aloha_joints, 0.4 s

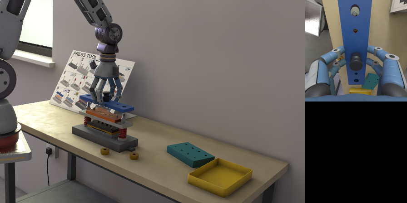R joints -12 14 127 0 39 -12, 692 87 957, 0 0 -100, 91 41 0, 49, tips 19 -33 146, 18 32 146, -18 32 146, -18 -33 146. Torso joints 395. Camera 214 -1160 1308, 46 85 -25, 89 -46 8
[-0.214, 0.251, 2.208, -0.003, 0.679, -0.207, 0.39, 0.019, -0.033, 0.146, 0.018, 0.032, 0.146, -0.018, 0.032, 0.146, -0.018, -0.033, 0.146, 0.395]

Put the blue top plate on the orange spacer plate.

[-0.214, 0.258, 2.210, -0.003, 0.674, -0.207, 0.27, 0.019, -0.002, 0.134, 0.018, -0.011, 0.127, -0.018, -0.013, 0.126, -0.018, 0.011, 0.127, 0.395]
